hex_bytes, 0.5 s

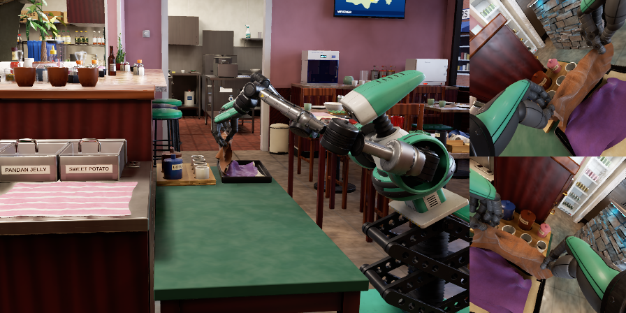R -14 277 2053, -5 99 -13, -100 -5 -3, 0, tips 11 54 121, 20 43 123, 3 64 125, -12 49 121, -27 50 109. L -30 297 1877, -4 100 7, 93 6 -36, 0, tips 22 -46 118, 21 -62 123, 6 -42 123, -13 -47 121, -28 -49 109. Base. Camera 432, 0 18 98, 100 -2 0

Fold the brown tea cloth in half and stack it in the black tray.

7DD6F88297FC8037E8FFF8008008008008008008008008008008008008008008008808DF8488047FF79FFFF800800800800800800800800800800800800800800800800800800
